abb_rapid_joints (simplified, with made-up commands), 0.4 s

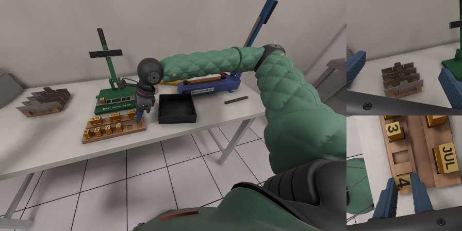R joints 95 42 -89 134 -86 67 5, 524 6 68, 1 40 -92, 100 -4 0, 21. L joints 26 40 34 134 -114 87 -14, 601 510 308, 94 -28 -18, -32 -90 -30, 110. Torso joints 530. Base. Camera 138 -25 427, 67 -23 -70, -32 -95 0
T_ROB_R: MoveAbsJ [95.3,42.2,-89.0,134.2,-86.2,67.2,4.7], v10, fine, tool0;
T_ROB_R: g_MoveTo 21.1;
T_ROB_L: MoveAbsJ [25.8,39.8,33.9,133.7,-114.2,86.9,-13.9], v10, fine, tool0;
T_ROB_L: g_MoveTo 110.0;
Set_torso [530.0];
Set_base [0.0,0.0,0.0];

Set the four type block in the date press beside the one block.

T_ROB_R: MoveAbsJ [97.1,37.2,-87.0,125.6,-81.8,69.2,1.0], v200, fine, tool0;
T_ROB_R: g_MoveTo 0.0;
T_ROB_L: MoveAbsJ [25.8,39.8,33.8,133.6,-114.3,86.9,-13.9], v10, fine, tool0;
